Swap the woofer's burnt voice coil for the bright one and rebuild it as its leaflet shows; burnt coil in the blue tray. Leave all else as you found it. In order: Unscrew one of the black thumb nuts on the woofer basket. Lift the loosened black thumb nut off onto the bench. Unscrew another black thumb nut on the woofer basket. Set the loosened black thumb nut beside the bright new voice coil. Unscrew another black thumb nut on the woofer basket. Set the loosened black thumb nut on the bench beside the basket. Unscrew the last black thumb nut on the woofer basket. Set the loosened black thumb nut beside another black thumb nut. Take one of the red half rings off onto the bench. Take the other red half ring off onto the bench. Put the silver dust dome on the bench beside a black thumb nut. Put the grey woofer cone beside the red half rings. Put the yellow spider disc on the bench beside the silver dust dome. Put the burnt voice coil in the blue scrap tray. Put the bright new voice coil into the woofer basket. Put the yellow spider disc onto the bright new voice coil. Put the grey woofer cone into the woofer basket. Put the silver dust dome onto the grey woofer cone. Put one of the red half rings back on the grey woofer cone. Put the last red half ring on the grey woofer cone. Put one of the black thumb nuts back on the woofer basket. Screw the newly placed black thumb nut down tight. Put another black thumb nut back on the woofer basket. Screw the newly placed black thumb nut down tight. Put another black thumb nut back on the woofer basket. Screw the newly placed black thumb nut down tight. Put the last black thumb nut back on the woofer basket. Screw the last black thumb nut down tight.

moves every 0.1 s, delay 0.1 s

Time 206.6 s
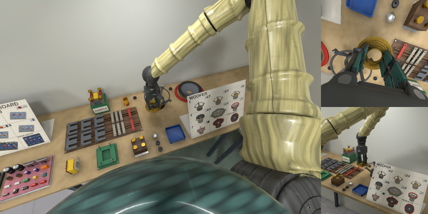C552 R486666377500600500406500465043e570520368 E481552

R496542472e472520511
R498549483e475531514
R499551493e478536514
R500550499e482537513
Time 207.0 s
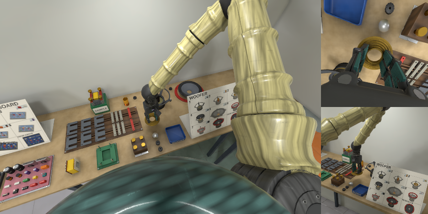C552 R485685366500600500406500465043e558529373 E481552

R500545500e484535510
R500533500501500500500e489526507
R500520499
R500509500
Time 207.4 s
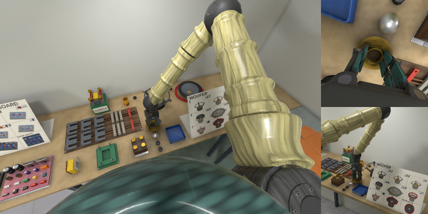C552 R485703366500600500406500465043e551544377 E481552

R500505500
hold
hold
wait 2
R500500500500500500512
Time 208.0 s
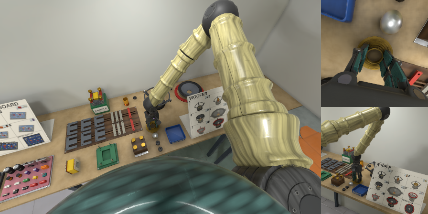C552 R485705366500600500407500465043e549546378 E481552

hold
hold
hold
R500495499
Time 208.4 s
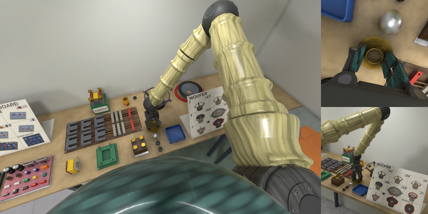C552 R485705366500600500407500465055e549546378 E481552

R500486499
R499474500
R499463500e512471492
R500455500e518467490
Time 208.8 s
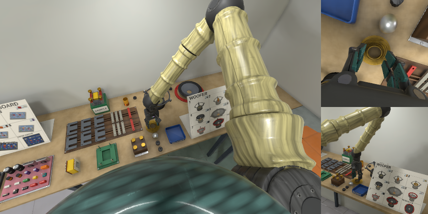C552 R485697366500600500406500465055e551541377 E481552

R500451501e520465488
R500453507e520467487
R501459515e523475488
R504468527e525487492
